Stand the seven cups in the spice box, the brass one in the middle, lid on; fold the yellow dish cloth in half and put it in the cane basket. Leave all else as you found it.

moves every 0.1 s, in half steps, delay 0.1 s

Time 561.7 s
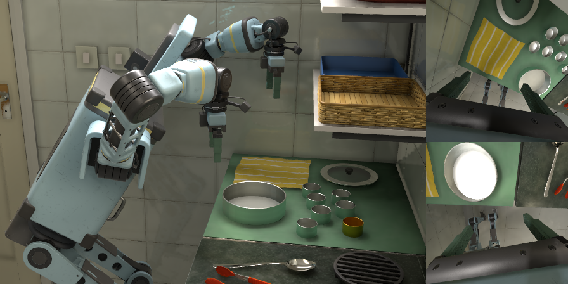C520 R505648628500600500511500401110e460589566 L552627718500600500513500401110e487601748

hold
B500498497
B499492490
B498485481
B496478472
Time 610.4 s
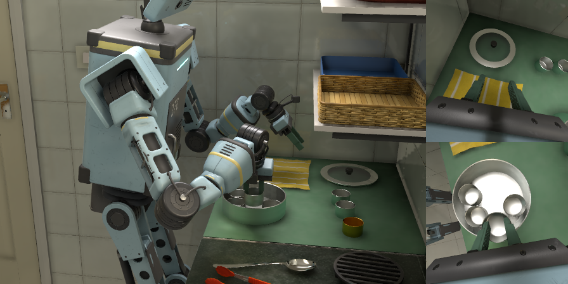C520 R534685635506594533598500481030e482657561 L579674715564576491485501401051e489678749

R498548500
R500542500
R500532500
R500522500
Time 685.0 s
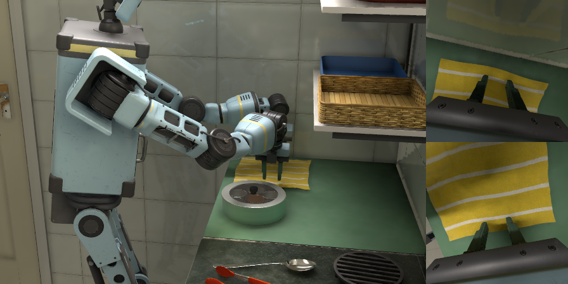C520 R552699698503599517599500484040e504644628 L562697751505596526599499484039e482646729

hold
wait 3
R502498498 L502500500
hold
hold
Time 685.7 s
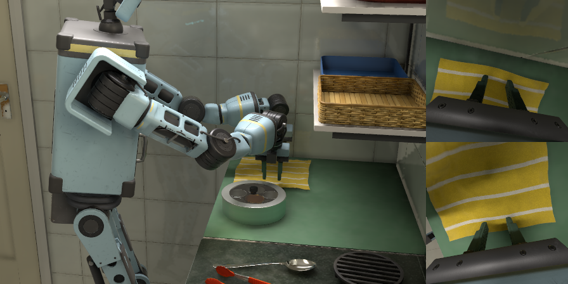C520 R552699698503599517599500484040e504644628 L562697751505596526599499484039e482646729

L500500500
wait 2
R500510502500498502500 L498510502502498500500
R499520506 L495520505
R499524506 L495526505
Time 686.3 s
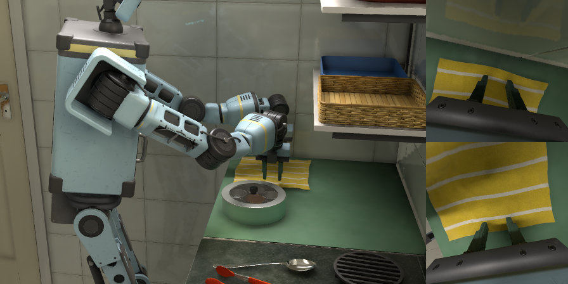C520 R553699698503599517599500484040e504644628 L562697751505596527599499484039e482646729

R500524504 L497524506500498500500
R500522502 L498520502
R500518500500498500487 L500516500500500500488
hold
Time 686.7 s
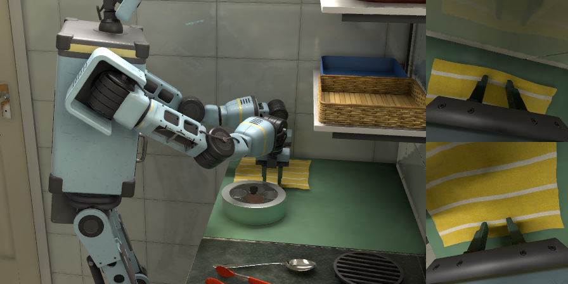C520 R553704699502599517599500485040e503645630 L561702752505596527599499486039e482647730

R500514500500500500490 L502512500500500502490
R502514498500502500490 L502512500500500500490
R502512498498500500490 L502510500498500500490
R502510498498500500490 L500510500498500502490
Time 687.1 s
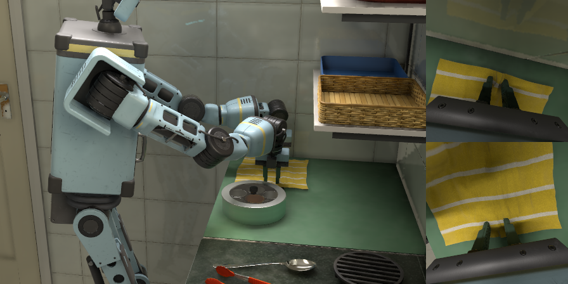C520 R552704699502598517599500485025e503645630 L561702752505596528599499486019e482646730

R502510498500500500490 L502508500500500500492
R504510498500500500492 L500508500500500500495
R504510497500502500495
hold
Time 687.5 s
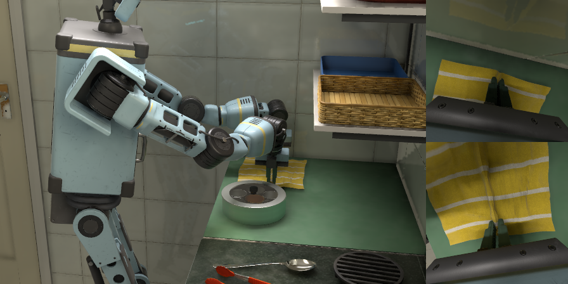C520 R552704699502599517599500486007e503645630 L561702752505596527599499486003e482647730

hold
hold
R500498498498500498500 L500496502500500498500
R500484498497500496500 L500482502498500496500
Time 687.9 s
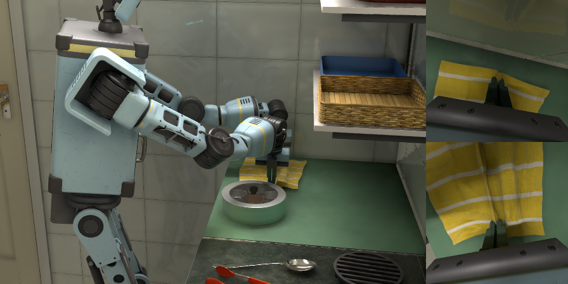C520 R552704699502599517599500485002e503645630 L561702752505596527599499486003e482647730

R502462498497500492500 L502460500499500490500
R502448498498500486500 L504448500498500486500
R504456497496502479500 L504456498494502479500
R506464497493502473500 L506464499493502473500
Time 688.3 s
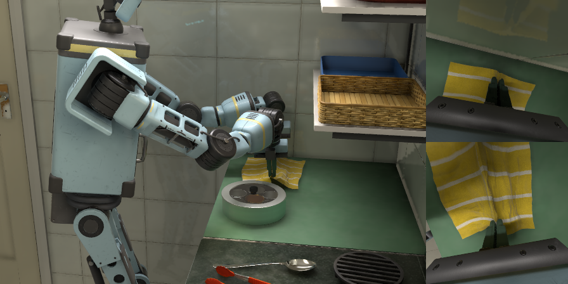C520 R553695699511598515599491485002e504645627 L562693752514596525598490486002e479651728

R508460499492502469500 L508460499492502467500
R510450499490502465500 L508450499490502465500
R508444497490502465500 L508446499492502467500
R508442499492502467500 L508442497492502467500
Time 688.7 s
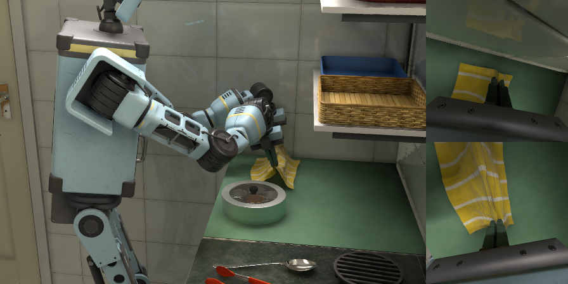C520 R555685699535593509593466485002e505644624 L563683752538591518592465485002e472658726

R508436497492502467500 L508434497492502465500e477520503
R509430495490502467500 L506428497490502465500e477520519
R509426493490502467500 L503426492490502467500e480516512
R509426489490502467500 L502426486492502467500e485514494
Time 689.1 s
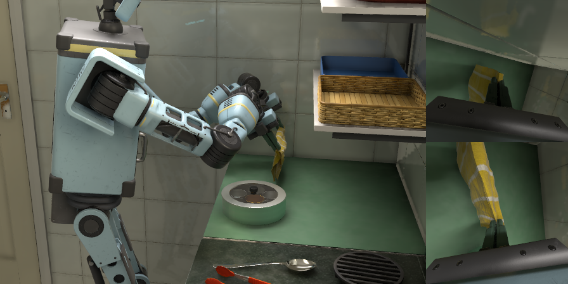C520 R557670698558581503581443487002e508641623 L565667750561579512579441487002e467663726

R508424483492502465500 L500424482492500465500e483514492
R506424481492500465500 L496422479492498465500e481516506
R507414477494494467500e522464470 L491414473496494467500e484512500
R508410471498488469500 L486410468498488469500e490508501
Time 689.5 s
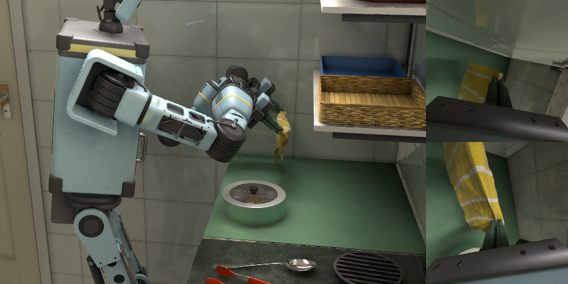C520 R559653695577563499563423491002e511635621 L564650746579561508561422491002e464666726

R507406463499486474500 L483406462499486474500e499498492
R505406458499488478500 L479408459499488478500e509492495
R505402458498488480500 L477404457498488480500e516486498
R505406460498488480500 L477408459498488482500e521482492
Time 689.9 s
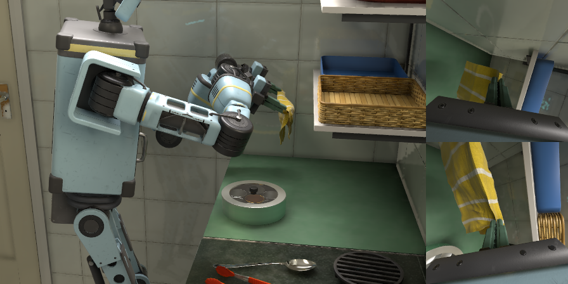C520 R560631686588547506547412497002e516627610 L560629737588545516546411497002e463666725

R505402460500488480500 L479404457498490480500e528478499
R505404458500488480500 L479406457500490480500e531474496
R505406458498490480500 L477406459500488480500e534468498
R503402458498490480500 L477404459498488480500e538462501
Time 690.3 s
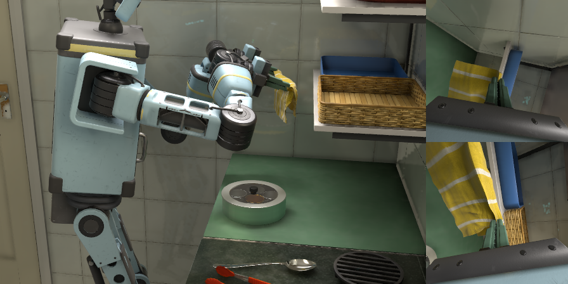C520 R561610677593533515533406501002e518618598 L555608728592531523532405501002e469661724

R503412462500490482500 L478414463498490482500e535462490
R502422466500490484500 L480424467500492484500e529466477
R503442476500492486500 L485442474499494488500e521472480
R502466486499496492500 L492464485501496492500e516480502
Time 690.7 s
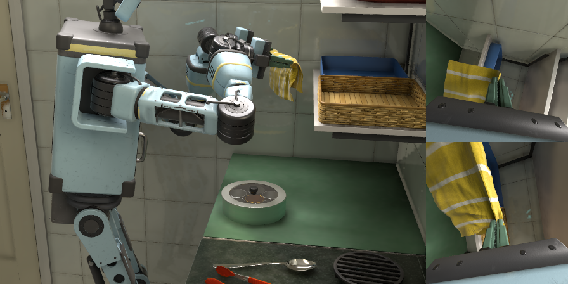C520 R562591669595520522520402504002e518609588 L550590720594519529519402503002e477653722

R501484494 L498486496500498496500e511490509
R502496500500500498500 L500498502e503498506
L500500500
hold
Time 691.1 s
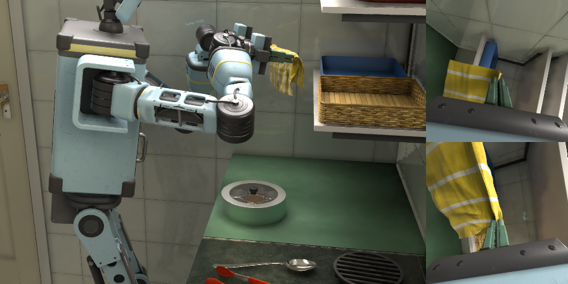C520 R562588668596518523517402504002e518608585 L549587719594517531516401504002e479650722

hold
hold
hold
hold
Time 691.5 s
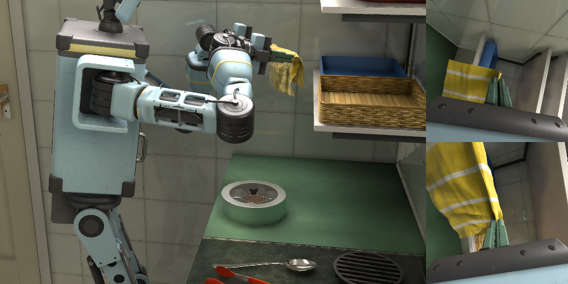C520 R562588668596517523517402504002e517608585 L549587718594516531516401504002e479650722

hold
hold
hold
hold
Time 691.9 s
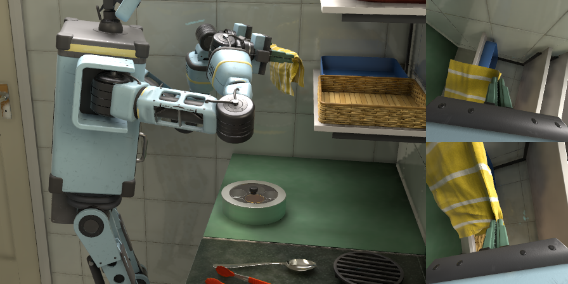C520 R562588668596518523517402504002e517608585 L549587718594516531516401503002e479650722

hold
hold
hold
hold
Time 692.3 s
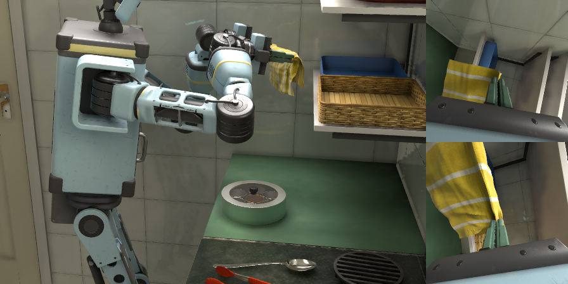C520 R562588668596518523517402504002e517608585 L549587718594516531516401503002e479650722

hold
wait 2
B501500498
B504499489
B510499474
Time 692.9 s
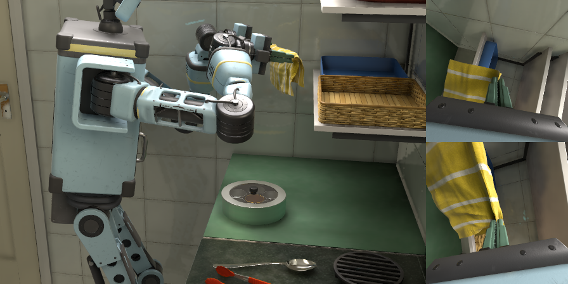C520 R562588668596517523517402504002e517608585 L549587718594516531516401503002e479650722

B517498458
B522496445
B525495437
B526495433
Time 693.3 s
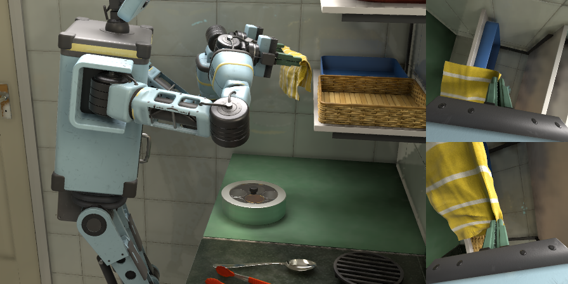C520 R568588652598517511517402502002e514608575 L561587704597516519516401502002e492650716

R498500498 B526495435
B523496442
B518497453
B512498467
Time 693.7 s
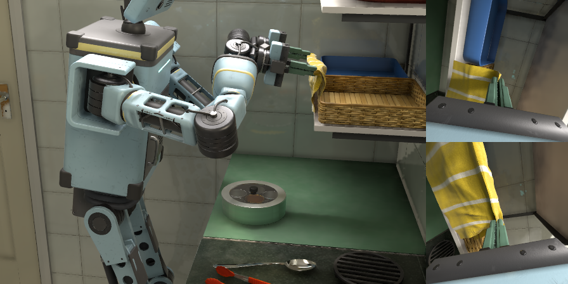C520 R574588624598518492517402498002e505608558 L577587675599516500516401498002e511650701

B506499484
hold
hold
hold
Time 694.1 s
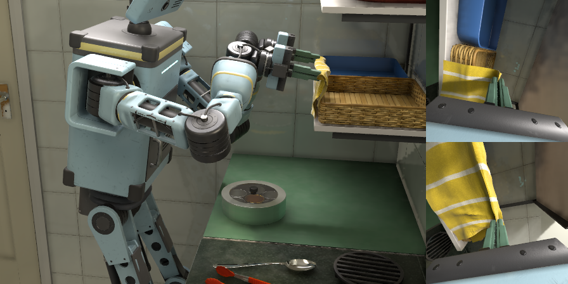C520 R574588614597518486517402497002e501608553 L580587666598516494516401497002e517650695

hold
hold
R510502497502500504500 L510502497502500504500
R523504497501500508500 L523504497501498508500
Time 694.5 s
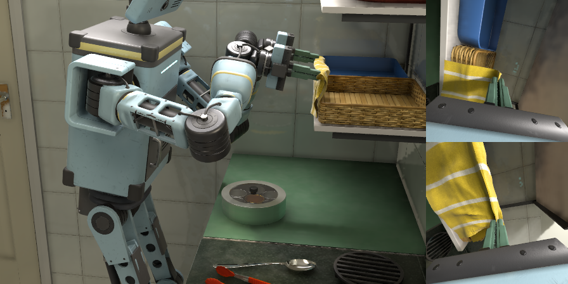C520 R574588615597518486517402497002e501608554 L580587666598516494516401497002e516650696

R543508493502500514500 L545508493502496514500
R562514489503500523500 L564512490506496521500e526460489
R572516487503500527500 L572516489507496525500e542446505
R576516489505500529500 L576516489505496529500e543438507
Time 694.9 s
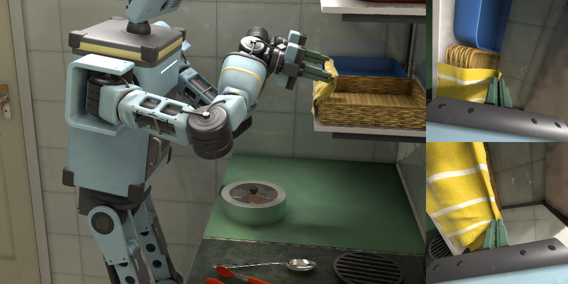C520 R583590613595529486529404496002e503606556 L589588665596527497527404496002e520644693

R574520489505500529500 L576518491505496529500e533436496
R570522488505500529500 L572522489507496529500e524436487
R562524487505500527500 L562524489507496527500e520442488
R556524491503500525500 L554524490505496523500
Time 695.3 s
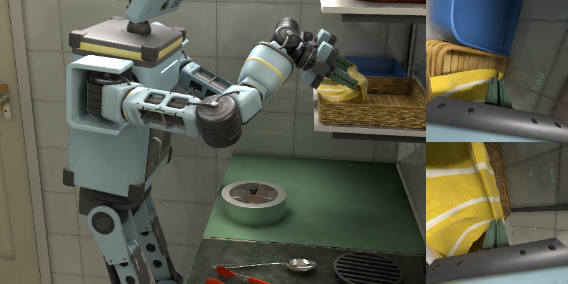C520 R599595611586549487549413493002e508602564 L606593663588547502547412493002e527630693

R549526492501500522500 L549526492506496521500
R547528494502500520500 L549528494506498521500
R545530493504500521500 L547530494506498519500
R543532493504502521500 L545532493506498519500
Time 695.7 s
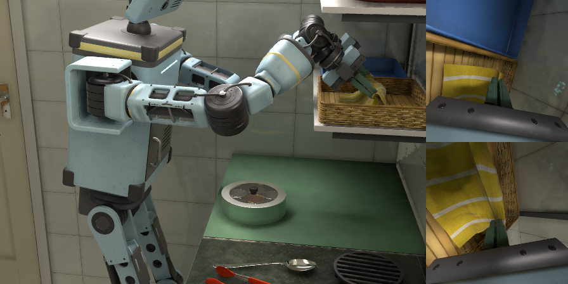C520 R610601609576564489563423491002e513598573 L618598661579562507562422491002e531619691

R539530495502500518500 L541530493506498519500
R535528494502500516500 L535526494506498517500
R531524496502500514500 L531524496504498515500
R523520497501500512500 L525520495503498512500
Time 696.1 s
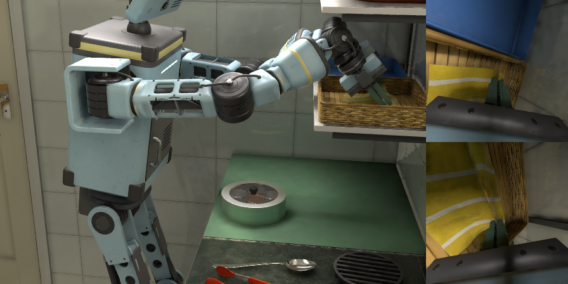C520 R619608607566575490574434489002e516593585 L627605660569572512573432489002e532604689

R514512498501500508520 L514512498501498508520
L504502498502500504500
R500498498
hold
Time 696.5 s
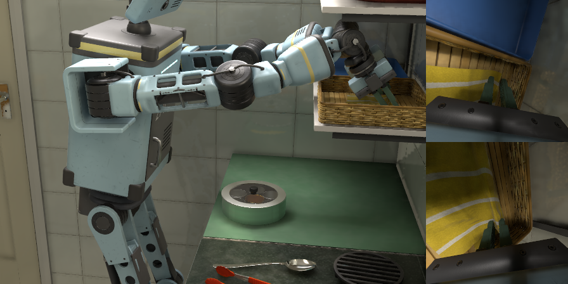C520 R622611607560579491578439489018e517589595 L630608660563576514577438490022e531589688

R498494500 L498494502498500498500
R490486503498500496500 L492484503499500494500
R479476504499500490500 L481478504497502492500
R468470502497502488500 L467470504497502488500
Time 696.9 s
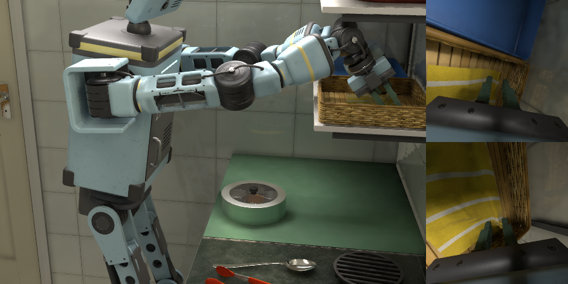C520 R621609607562578491577438489022e517590592 L629606660565575513576436490022e532594688

R462466501498502484500 L461466505496502483500
R459468505497500475500 L459468507493502477500
R453470508495498471500 L453468508491504471500
R438466511496498469500 L438466511491504471500
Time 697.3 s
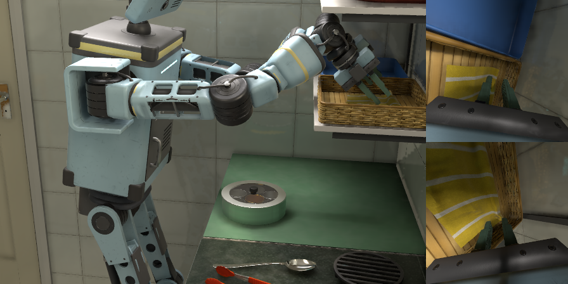C520 R614601608572568489568427490022e514596578 L621599660574566508567426491022e531612690

R426460511496500469500e472516434 L428462511494504469500e484576514
R420466512496500467500 L420466510494504467500e481574520
R416472514496500467500 L416474512492506467500
R412478513496500467500 L412478513492506469500
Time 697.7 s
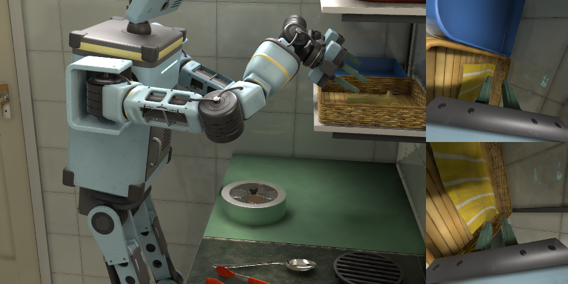C520 R599594610586549487548413493022e508601563 L606592662588547502547412493022e528630693

R408480513496500469500 L408480513494504469500
R410482513495500471500 L410482511493504471500e474554519
R420482512495500475500 L422484511495504475500e479542520
R444488509498500484500 L446488510496504483500e486526512
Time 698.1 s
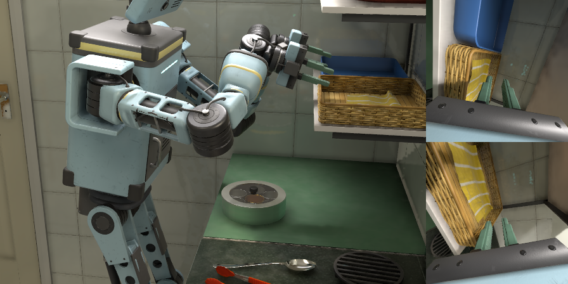C520 R578589613596526486526403496022e502605554 L585588665597525495525403496022e521644696

R469494504499500492500 L469492504499502490500
R490498501498500496500 L488496501
hold
L500500500
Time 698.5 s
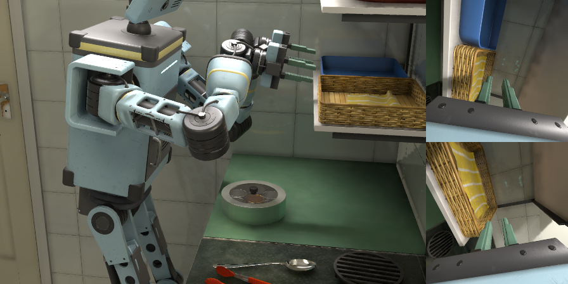C520 R570587614597517486517402497022e501606552 L577586666598516493516401497022e519648698

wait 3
R500500500
hold
R498500502
hold
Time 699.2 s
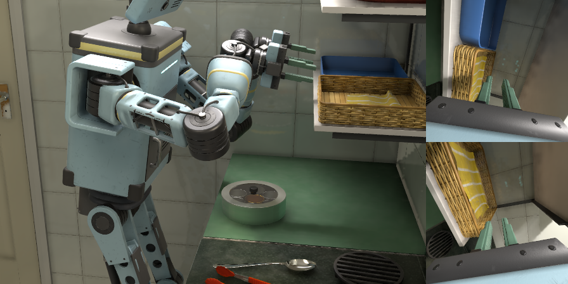C520 R570587614597517486517402497022e501606552 L577586666598516493516401497022e519648698

hold
hold
hold
hold
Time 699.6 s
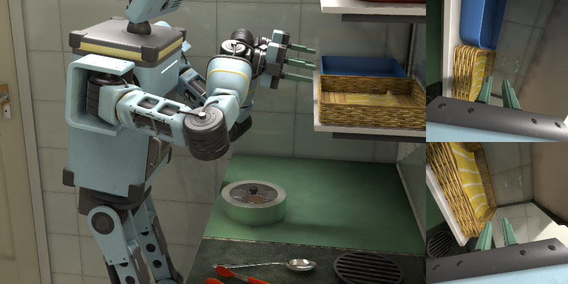C520 R570587615597517486517402497022e501606552 L577586666598516493516401497022e519648698

hold
hold
hold
hold
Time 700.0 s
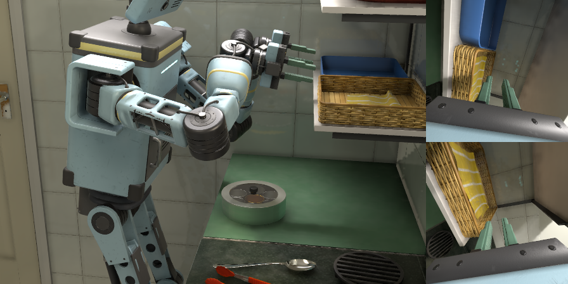C520 R570587615597517486517402497022e501606552 L577586666598516493516401497022e519648698

done
